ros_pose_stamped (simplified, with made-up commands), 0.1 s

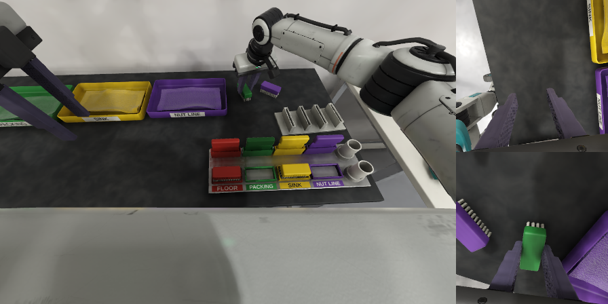R 681 -68 40, 32 12 -94, -34 94 0, 33. L 347 311 221, 0 0 -100, 100 1 0, 50. Base. Head 0 60. Camera 137 0 467, 50 0 -87, 0 -100 0
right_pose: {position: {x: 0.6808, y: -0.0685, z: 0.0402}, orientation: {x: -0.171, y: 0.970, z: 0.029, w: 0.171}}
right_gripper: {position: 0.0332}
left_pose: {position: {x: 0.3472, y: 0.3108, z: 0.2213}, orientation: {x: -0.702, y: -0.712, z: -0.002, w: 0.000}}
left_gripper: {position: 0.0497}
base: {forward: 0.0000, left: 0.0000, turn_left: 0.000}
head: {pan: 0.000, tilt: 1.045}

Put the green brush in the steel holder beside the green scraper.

right_pose: {position: {x: 0.6762, y: -0.0686, z: 0.0587}, orientation: {x: -0.180, y: 0.968, z: 0.031, w: 0.171}}
right_gripper: {position: 0.0257}
left_pose: {position: {x: 0.3473, y: 0.3109, z: 0.2214}, orientation: {x: -0.702, y: -0.712, z: -0.002, w: 0.000}}
